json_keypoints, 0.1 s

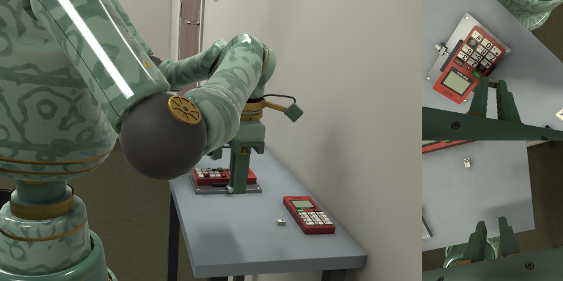R 358 -208 879, 1 -1 -100, 1 -100 1, 20. L 368 53 842, -1 0 -100, -44 90 0, 14. Base. Camera 160 -924 1196, 19 93 -31, 98 -18 6
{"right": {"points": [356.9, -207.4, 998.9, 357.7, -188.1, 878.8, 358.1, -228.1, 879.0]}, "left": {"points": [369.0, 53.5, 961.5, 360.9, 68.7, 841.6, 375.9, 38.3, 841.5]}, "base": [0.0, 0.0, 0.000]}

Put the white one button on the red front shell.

{"left": {"points": [367.9, 33.9, 958.4, 366.7, 48.4, 838.4, 369.9, 20.2, 838.4]}}
